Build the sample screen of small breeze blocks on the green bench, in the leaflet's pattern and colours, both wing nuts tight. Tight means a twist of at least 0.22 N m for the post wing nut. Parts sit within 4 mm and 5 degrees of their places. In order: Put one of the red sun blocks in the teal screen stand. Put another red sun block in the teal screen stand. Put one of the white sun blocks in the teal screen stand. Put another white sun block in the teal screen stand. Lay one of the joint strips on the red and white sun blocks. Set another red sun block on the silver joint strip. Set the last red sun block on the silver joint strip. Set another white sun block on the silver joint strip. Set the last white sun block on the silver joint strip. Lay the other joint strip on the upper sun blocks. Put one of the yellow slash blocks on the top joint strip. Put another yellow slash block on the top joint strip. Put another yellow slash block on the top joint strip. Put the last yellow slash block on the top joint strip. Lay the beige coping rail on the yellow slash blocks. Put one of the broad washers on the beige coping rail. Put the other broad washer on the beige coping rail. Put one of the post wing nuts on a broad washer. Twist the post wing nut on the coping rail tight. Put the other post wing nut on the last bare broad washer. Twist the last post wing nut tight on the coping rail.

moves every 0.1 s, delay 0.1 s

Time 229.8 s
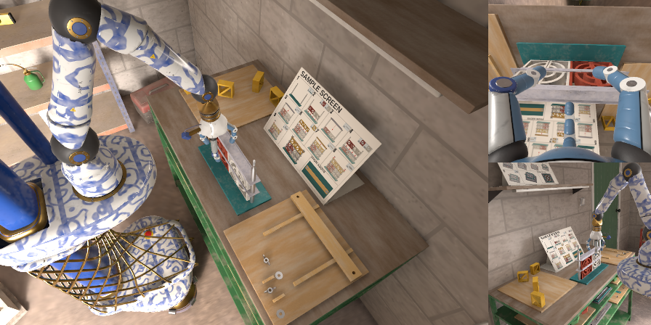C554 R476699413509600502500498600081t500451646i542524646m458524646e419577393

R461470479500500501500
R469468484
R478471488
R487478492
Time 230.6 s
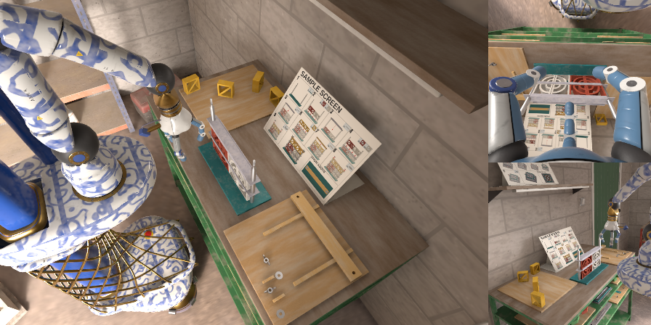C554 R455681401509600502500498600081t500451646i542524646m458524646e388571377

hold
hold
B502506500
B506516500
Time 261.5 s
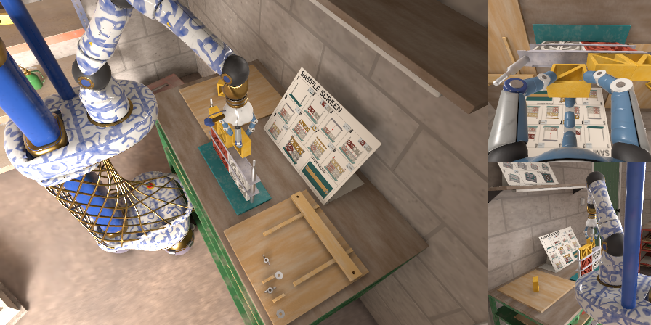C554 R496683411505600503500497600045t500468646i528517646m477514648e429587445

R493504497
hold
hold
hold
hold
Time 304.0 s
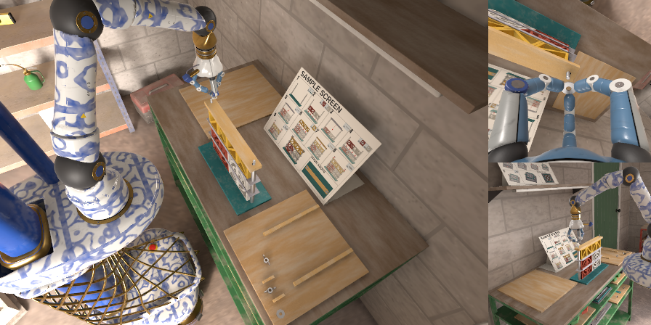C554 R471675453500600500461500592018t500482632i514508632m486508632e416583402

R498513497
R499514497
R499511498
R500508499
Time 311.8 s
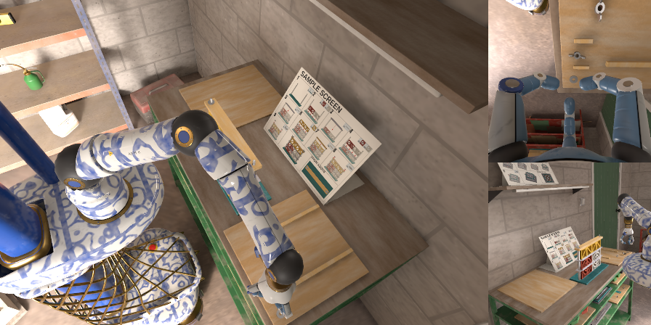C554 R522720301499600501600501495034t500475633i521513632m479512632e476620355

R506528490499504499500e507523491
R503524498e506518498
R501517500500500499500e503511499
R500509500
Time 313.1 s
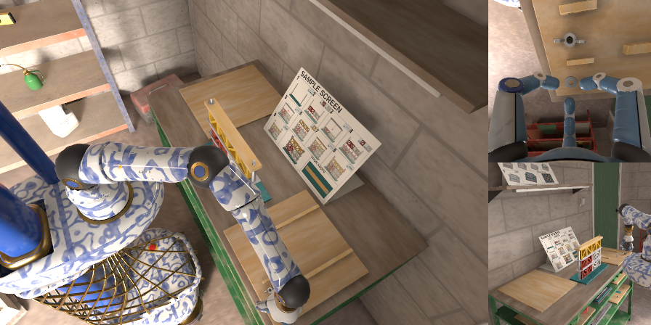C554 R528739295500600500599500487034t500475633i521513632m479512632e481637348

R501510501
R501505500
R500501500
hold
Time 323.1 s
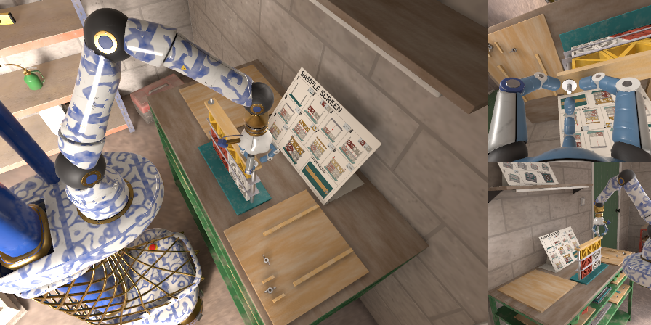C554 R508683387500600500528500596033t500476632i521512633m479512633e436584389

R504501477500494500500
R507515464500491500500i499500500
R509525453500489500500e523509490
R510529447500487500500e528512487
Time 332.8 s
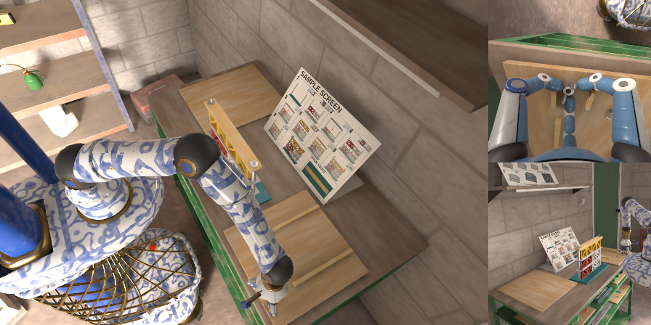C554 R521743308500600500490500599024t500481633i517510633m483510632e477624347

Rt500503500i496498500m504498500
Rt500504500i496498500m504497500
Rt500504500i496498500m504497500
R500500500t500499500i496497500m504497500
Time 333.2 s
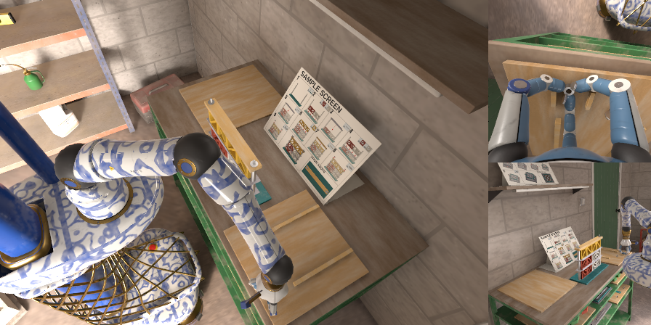C554 R521743308500600500490500599015t500484633i513508633m487508633e477624347

Rt500500499i499499499m501499499
Rt500503498i496497497m504498497
Rt500507496i494496495m506496495
Rt500508495i492495494m508495494
Rt500507496
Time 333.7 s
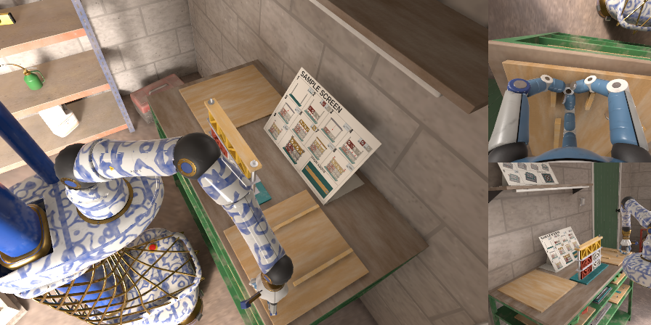C554 R521743308500600500490500599012t500484633i511507632m489507632e477624347

Rt500507496
Rt500506497i494496496m506496496
Rt500505498i495497497m505496497
hold
hold
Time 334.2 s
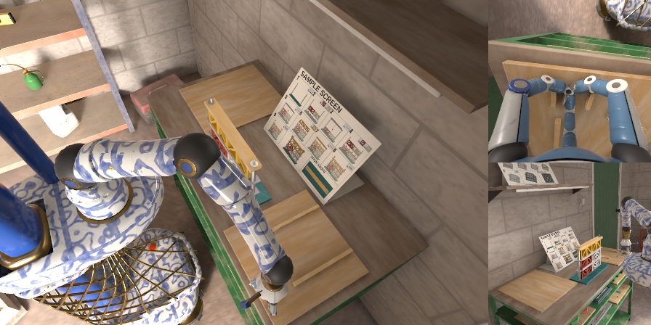C554 R521743308500600500490500599011t500485632i511507632m489507632e477624347

Rt500505497
hold
R500501500
hold
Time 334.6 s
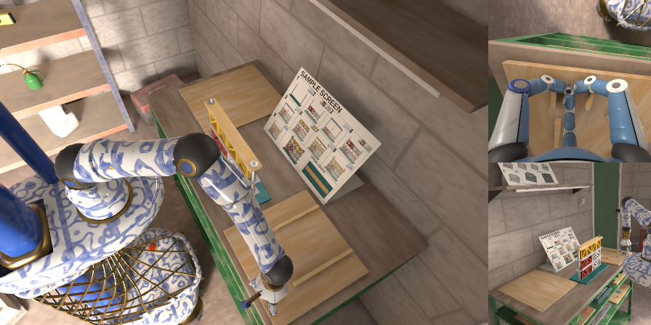C554 R521743308500600500490500599011t500485633i511507632m489507632e477624347

R500500500
Ri495495496m506495496
Ri496496497m505496497
hold
hold
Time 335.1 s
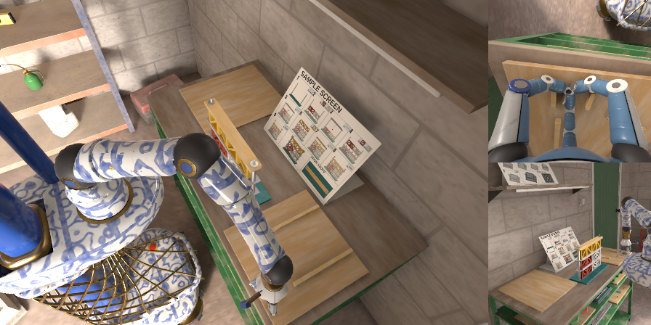C554 R521743308500600500490500599011t500485632i511507632m489507632e477624347

R500495500m505496496
R500491501
R499489503500501500500
R496487507
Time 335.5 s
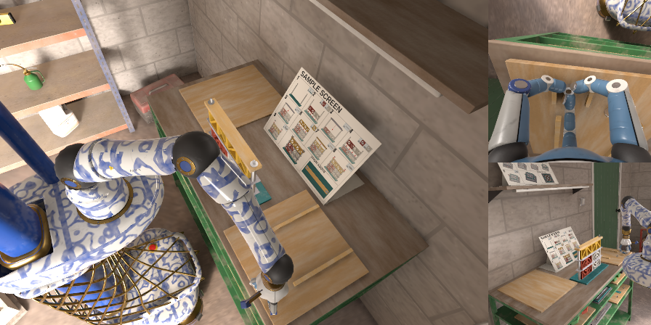C554 R521741308500600500490500599011t500485632i511507632m489507632e476622347

R491482516500502500500
R486476526500504500500
R482469534500505500500
R478463540500506501500t500506497i494495496m506495496
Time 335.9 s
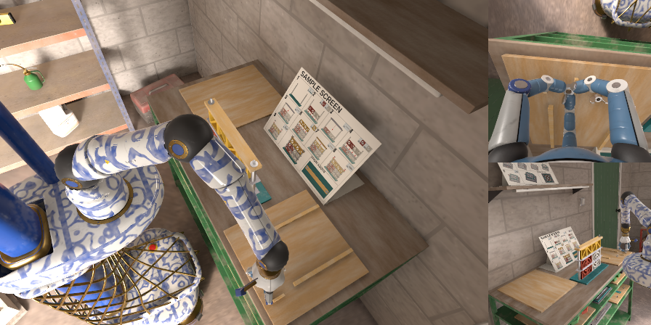C554 R517733315501600500493500600011t500485632i511507632m489507632e472613352

R476461543500507501500t500507496i493495495m507494495e472462537
R476461544500507501500i493494495
R477460545500507501500
R476460545501507501500
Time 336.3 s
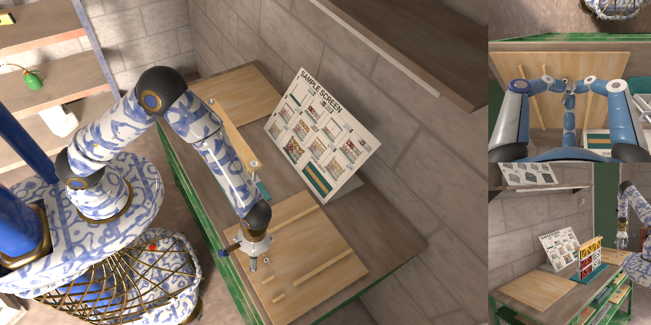C554 R507717333501600499503501600011t500485633i511506632m489506632e460596367

R476461544501507501500
R477461544500507501500
R477460545500506501500
R477460545500506501500
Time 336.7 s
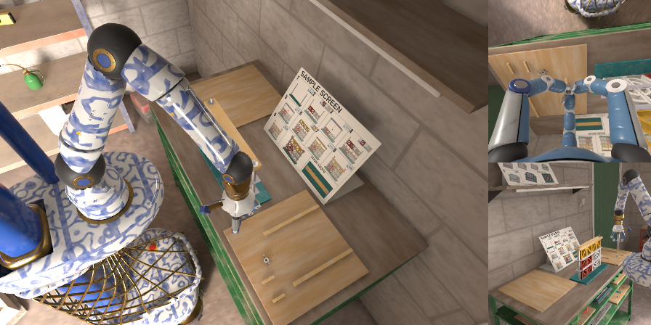C554 R496699353502600500514500599011t500485633i511506632m489506632e439582376

R477461544500507501500
R480462544501507502500
R494467540501506502500
R511475534500504501500
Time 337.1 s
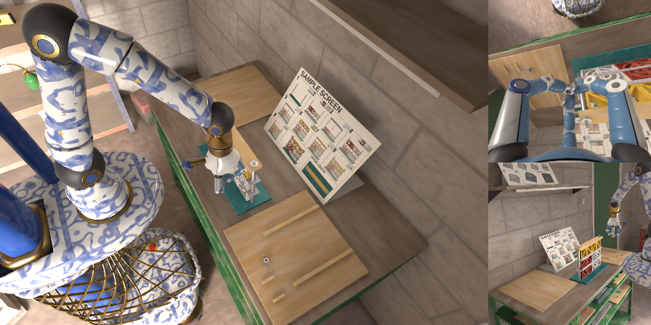C554 R486682373501600500524500597011t500485633i511506632m489506632e418573373

R526485527500503501500
R535494518e525513530
R539499512
R538500509
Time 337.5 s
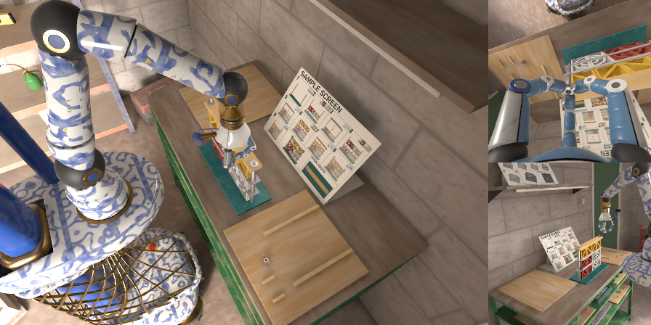C554 R495675384500600499528501596011t500485633i511506632m489506632e422576381

R529500506
R518500504
R509500502
Rt500505497i497497498m504495497
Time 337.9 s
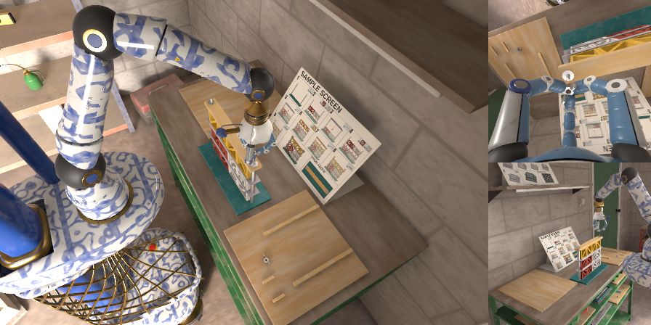C554 R508675388499600500528501596011t500485633i511506632m489506632e433582387

R500500499500500499500
Rt500506496
Ri496496497
hold
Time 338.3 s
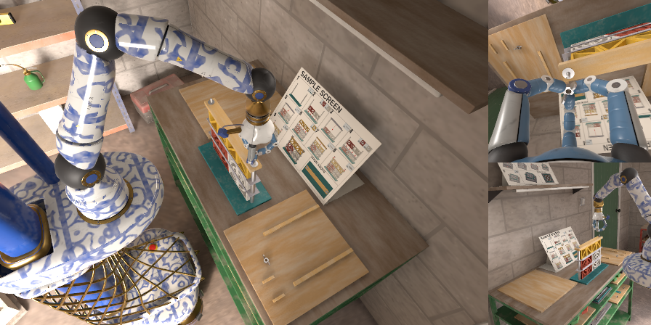C554 R509675388500600500528500596011t500485633i511506632m489506632e433582388

hold
R499505500
R499511499
R499513499
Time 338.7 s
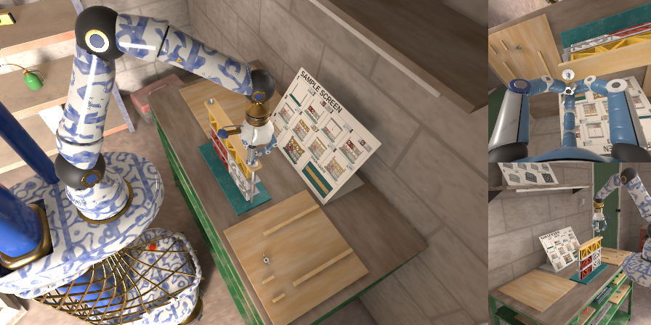C554 R508676388500600500528500596011t500485633i511506632m489506632e433582388

R498512500
R499509500
R500505500
R500504500
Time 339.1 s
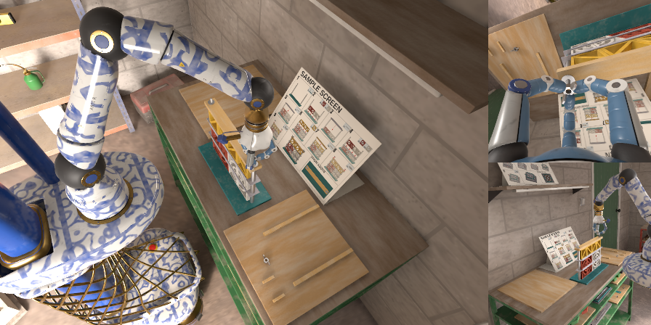C554 R508681387500600500528500596011t500485633i511506632m489506632e435583389

R500504500
R500504500m505495496
Rt500506497i495495497m506494496
Rt500507497i494494496m507493495
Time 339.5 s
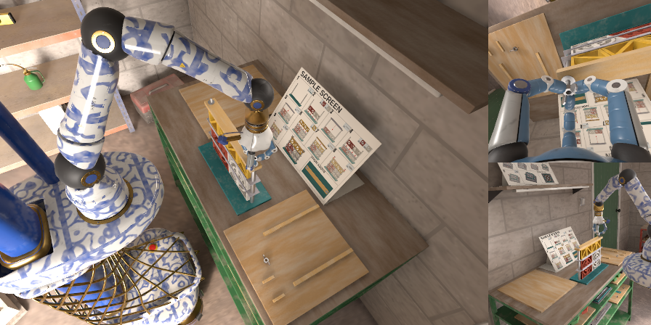C554 R508682388500600500528500596011t500485631i511506632m489506632e435583389

hold
R499502500
R499500500
R500498500
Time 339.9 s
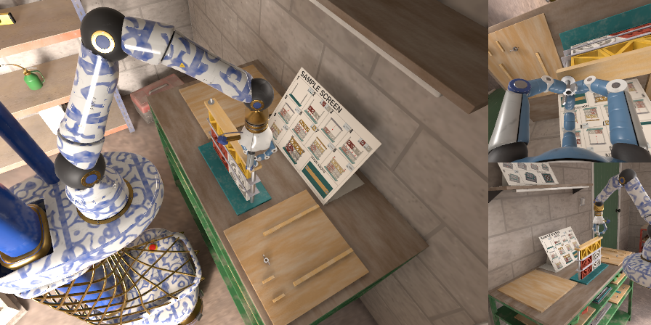C554 R508682388500600500528500596011t500485631i511506632m489506632e435583389

R499499499
R499501499t500506496i496495496m505495495
R499502499t500505497i497496497m504496496
R500503500
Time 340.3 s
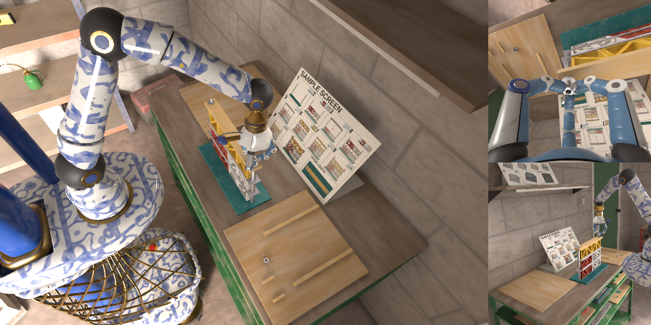C554 R508682387500600500528500596011t500485632i511506632m489506632e435583388

R500502500t500506497m504496497
hold
hold
R500500500500486500500
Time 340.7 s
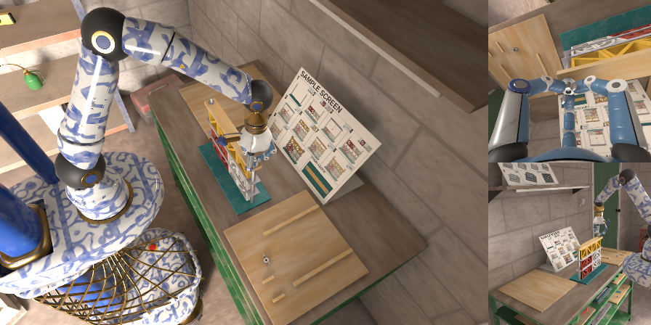C554 R508683387500600500528500596011t500485632i511506632m489506632e435583389

R500502500500472500500t500505497i498497498m503496497
R500502500500463501500e502499495
R500502500500458501500i498496498
R500502500500456500500i497496498
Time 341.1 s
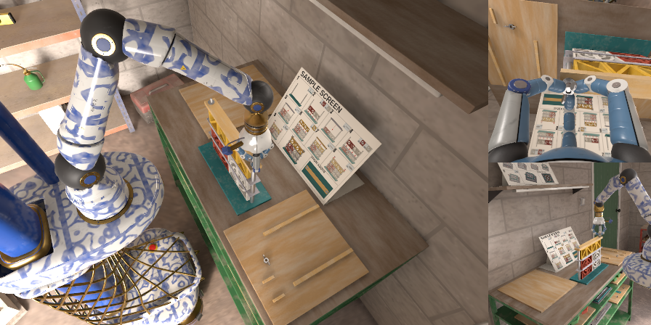C554 R508683387500600500484500599012t500485632i511506632m489506632e436583387

R500502500500455500500
R500501500500455501500
R500502500500457501500
R500502500500461500500e501499495
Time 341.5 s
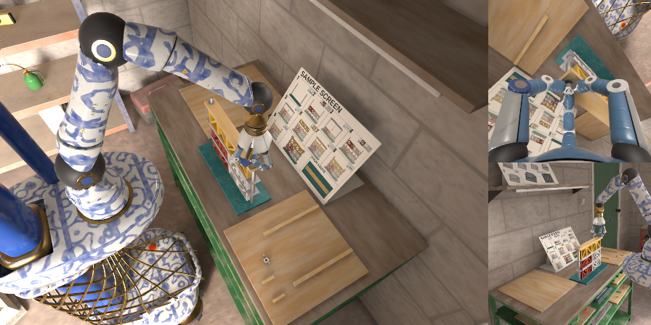C554 R507684387500600500425500566011t500485632i511508633m489504631e437582382

R501502500500470500500i498493497m503500499
R501502500500496500500
R501501499500523500500
R500501499500540500500
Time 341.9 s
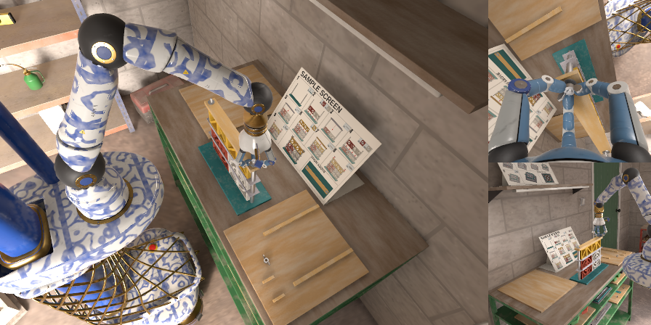C554 R508684387500600500412500547011t500485632i509510632m489504631e437582381

R500501500500547499500
R500501499500550499500e498503512
R500501499501551500500
R500501500501551500500
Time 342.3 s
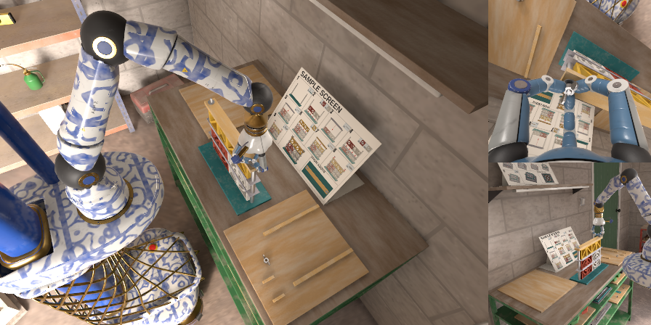C554 R508685387500600500464500593011t500485632i512507632m490505631e436583385

R499501500500551500500
R499501500500551500500e498504515
R499501500500549499500
R499501501500544499500
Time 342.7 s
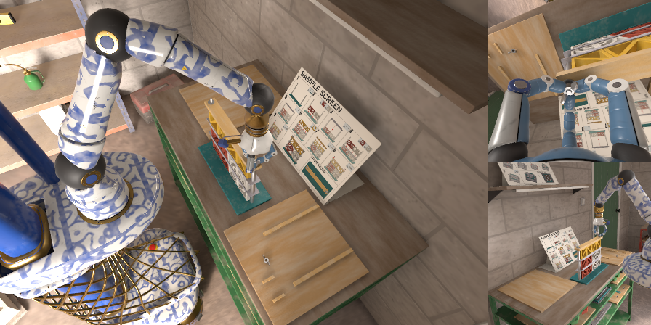C554 R508685387500600500538500592011t500485632i512507632m490505631e436584390

R499500501500536500500
R499501501500521500500
R498501502
R498500502500502500500
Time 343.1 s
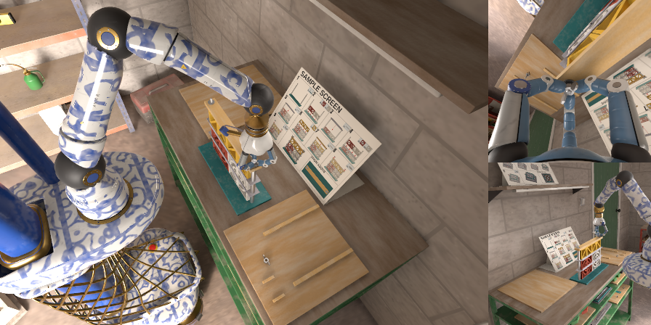C554 R508685387501600500573500568011t500485632i512507632m490505631e436586393

hold
Ri496494497m501499500
R500500500
hold
R499500501
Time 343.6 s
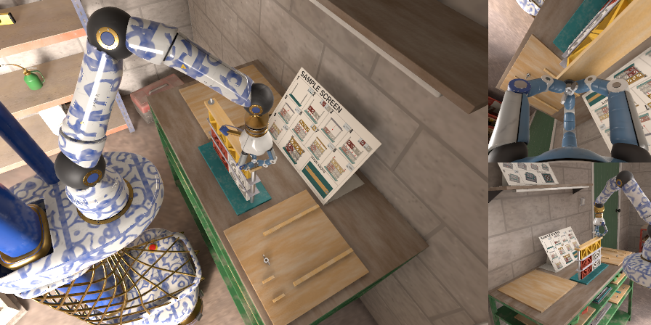C554 R508685387501600500574500568011t500485632i512507632m489506632e436586393

hold
R500500500
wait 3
Ri495495496
Rt500502499i498497498
Rt500499500i500499500m499500500
Ri501500500m499501500
Rt500498500i502501500m498501500
Rt500498500i502501500m498501500
Rt500497500i503502500m497502500
Rt500496500i505503500m494503501
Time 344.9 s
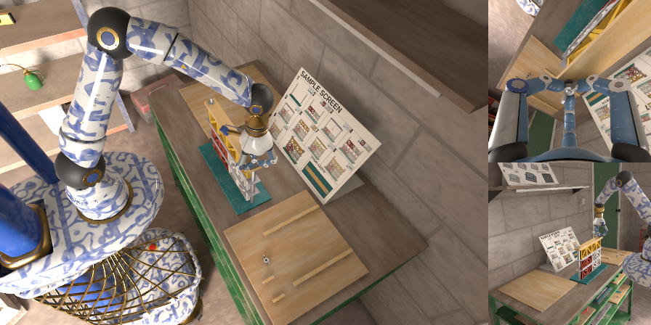C554 R508685387500600500574500568016t500482633i514508633m488507632e436586393

Rt500498500m495503501
Rt500499500i502501500
hold
Rm499501500
hold
R499498501
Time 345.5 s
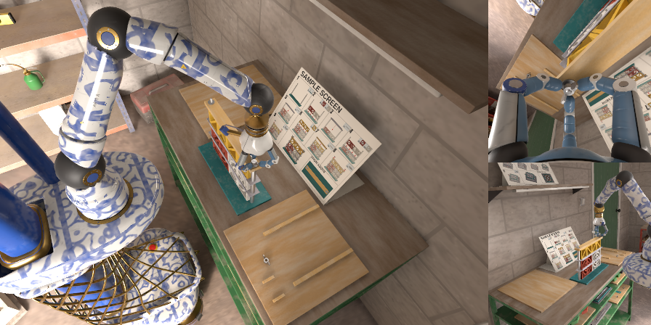C554 R508685387500600500574500568026t500479633i518510633m482510633e436586393

R499495502
R500491501
R502487499
R504487499500490501500
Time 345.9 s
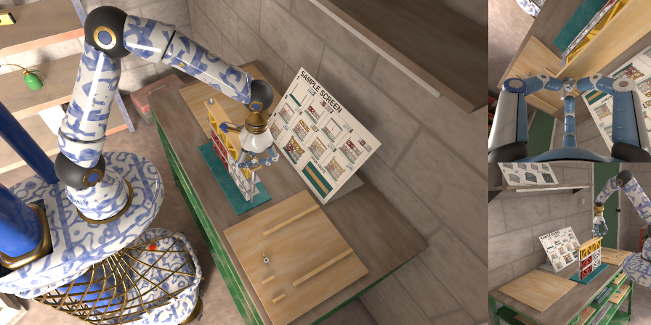C554 R508682387501600500574500568026t500479633i518510633m482510633e435585393

R506491499500476501500
R506496501500464500500
R502499503500456500500
R499500504500451501500e500497492
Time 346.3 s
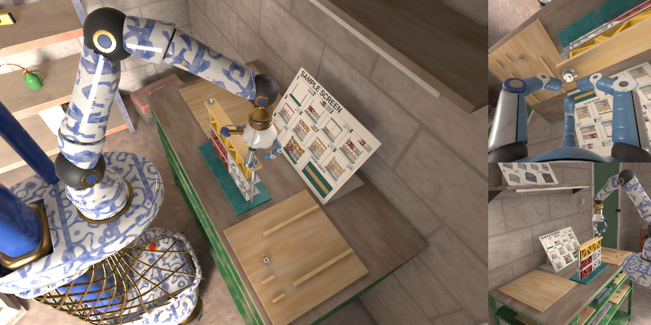C554 R510678387500600500539500592026t500479633i518510633m482510633e435584390

R498500504500451501500e500497493
R498500504500451500500e499496491
R497500502500450500500e498496490
R496499502500450500500
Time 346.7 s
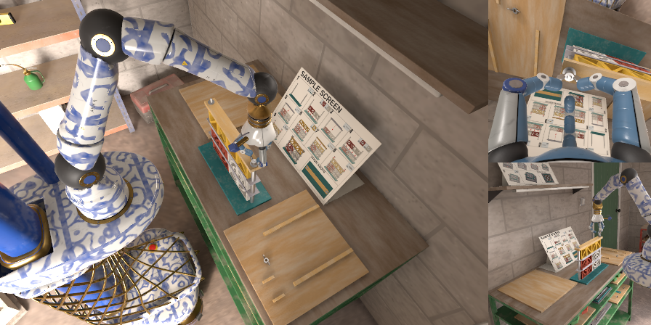C554 R510679389500600500466500594026t500479633i518510633m482510633e436582386

R496499502500451501500
R496503501500455501500
R497507500500461500500
R499509500500484500500
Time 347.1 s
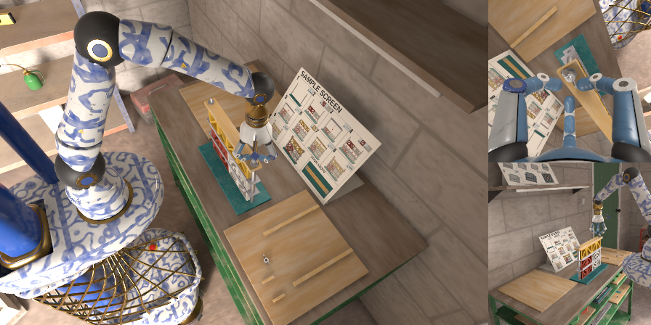C554 R508679390500600500412500548026t500479633i518510633m482510633e435581381

R501510500500516500500
R503508500500540499500e503505512
R504503499500552499500e502505514
R504500498500556499500e502505513
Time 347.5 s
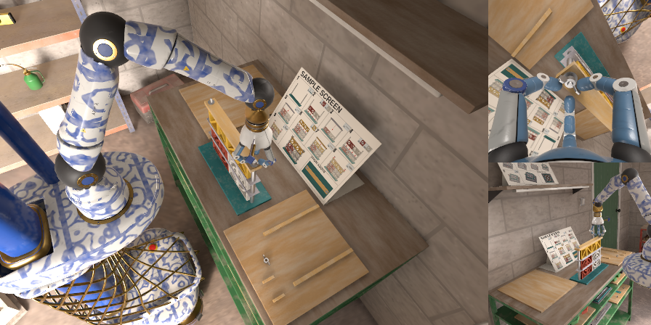C554 R509683390500600500431500573026t500479633i518510633m482510633e437582383

R504500497500557499500e501505512
R503500496500557500500i499501499e501505512
R502499495500557500500e501505513
R501500495500557499500e500505513
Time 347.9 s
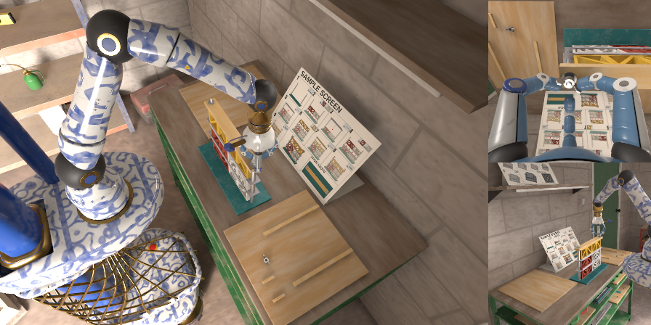C554 R510683388500600500512500599026t500479633i519510633m482510633e437584388

R500500495500557499500e498505513
R499500495500557499500i499501500e498505514
R498500496500557499500e498505514
R496500497500558500500i499500500e497506515
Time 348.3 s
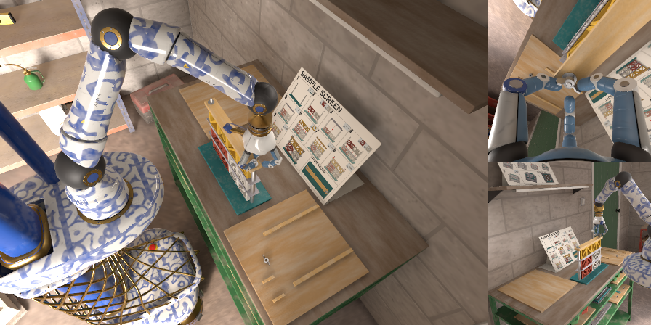C554 R510683386500600500584500554026t500479633i519511632m482510633e437587394

R496499497500557500500e497507516
R496500498500556499500e496508518
R495500500500557499500e495509519
R495499501500553500500e496509517
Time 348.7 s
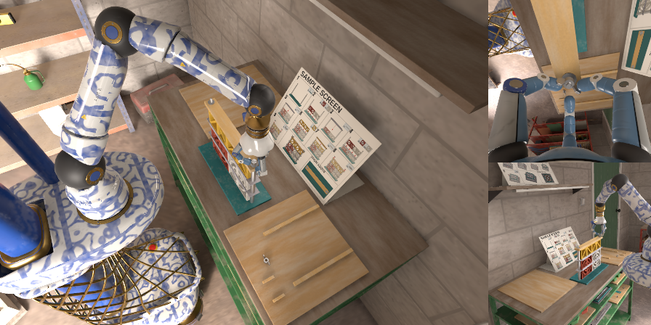C554 R508683384500600500595500469026t500479633i518511632m482510633e435590401

R496500501500545500500e497509515
R499498500500520500500
R501494500500485500500
R504492500500461500500
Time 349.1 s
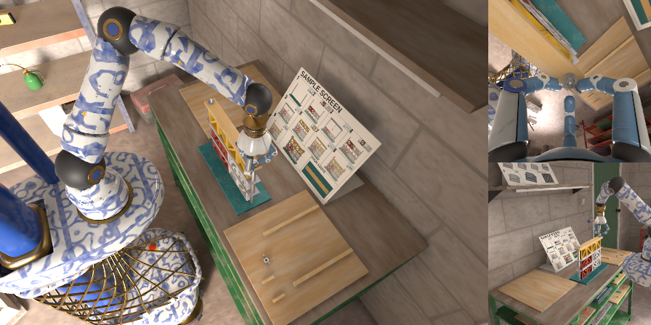C554 R507682385500600500572500431026t500479633i518511632m482510633e434593407

R505492500500449501500e501489483
R505493501499443501500e502490483
R504495502500442500500e501491482
R504496503500443500500e502492483
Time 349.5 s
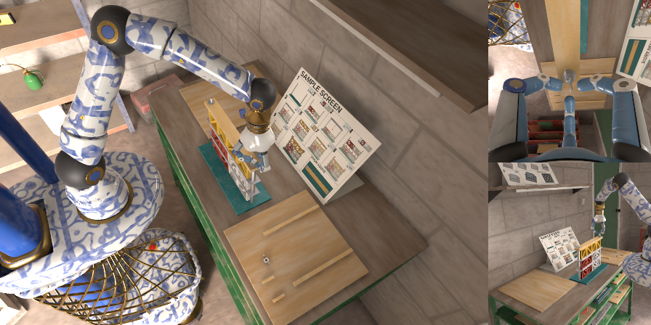C554 R509679385500600500600500503026t500479633i518511632m482510633e434588400

R503498503500443501500e503494485
R502500504500443501500
R501500505500444501500
R500499505500443500500
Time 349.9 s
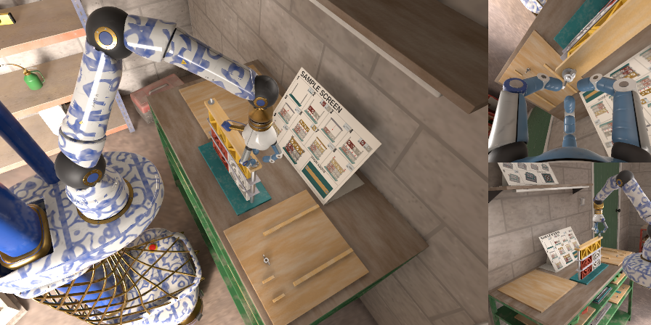C554 R510679387500600500562500579026t500479633i518511632m482510633e435585393

R499499504500443500500
R498500504500443501500e500497491
R497500504500443501500e499497492
R496500504500442500500e498496490
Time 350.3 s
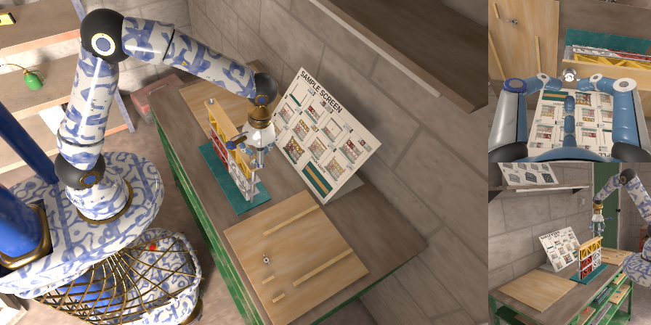C554 R510678389500600500478500598026t500479633i518511632m482510633e436583387

R496500502500443500500
R496503501500448501500
R496507500500455501500
R497506500500470500500
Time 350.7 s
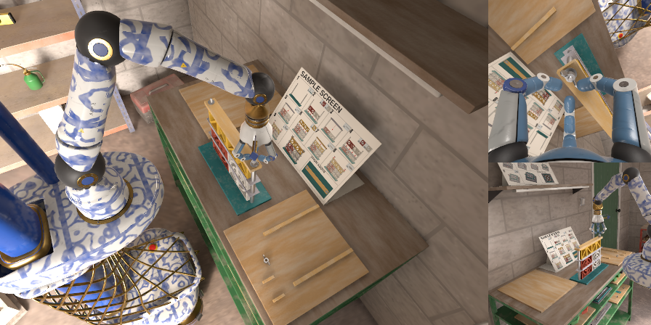C554 R508680390500600500413500550026t500479633i518511632m482510633e435581382

R498503500500487500500
hold
hold
R501500500500503500500
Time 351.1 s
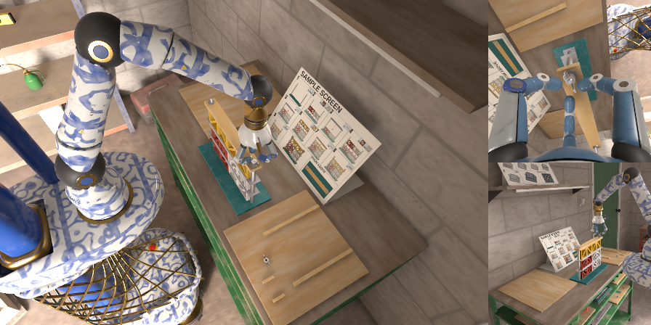C554 R507681389500600500405500532026t500479633i518511632m482510633e436581381

R502504500500517500500
R503507500500534499500
R504505499500547499500e502504513
R504502499500554499500e502505515
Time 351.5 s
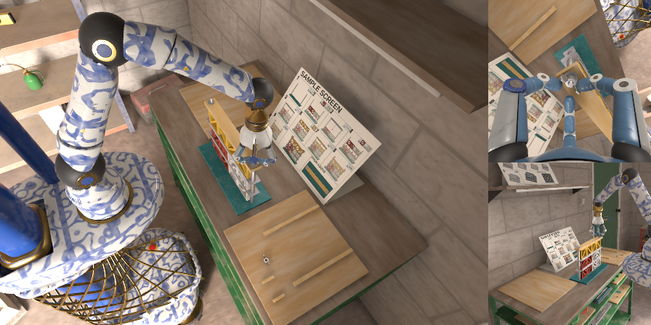C554 R508683389500600500423500564026t500479633i518511632m482510633e436582382

R504500498500556499500e501505513
R504500497500557500500e501505512
R503500496500557500500e501505513
R502500496500557499500e500505513
